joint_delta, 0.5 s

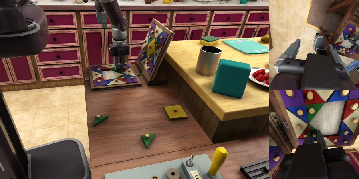R joints -29 53 49 44 -1 34 125, 459 30 35, 0 -1 -100, -100 9 0, 22. L joints 14 39 8 105 1 27 -14, 450 283 196, 1 0 -100, 0 -100 0, 94. Torso joints 793. Base. Camera 132 -820 502, 37 74 -55, 91 -42 5

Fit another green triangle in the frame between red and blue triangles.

R503452512530500506498496 L500499500501500500500500 B500500500
